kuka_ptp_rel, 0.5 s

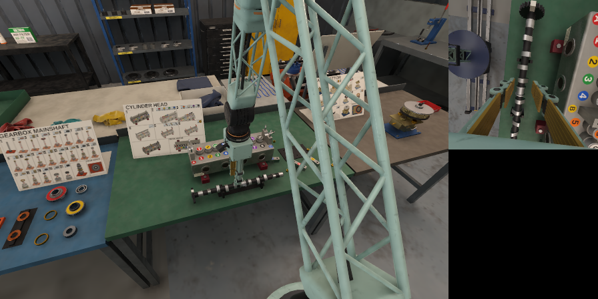R joints 2 38 130 -2 12 89, 604 -22 912, 0 -1 -100, 100 1 0, 48. Torso joints 186. Base. Head -16 43. Camera 60 187 1621, 70 -20 -68, -27 -96 0

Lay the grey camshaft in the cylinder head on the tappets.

PTP_REL {A1 -0.14, A2 0.44, A3 0.20, A4 0.06, A5 -0.62, A6 0.08}
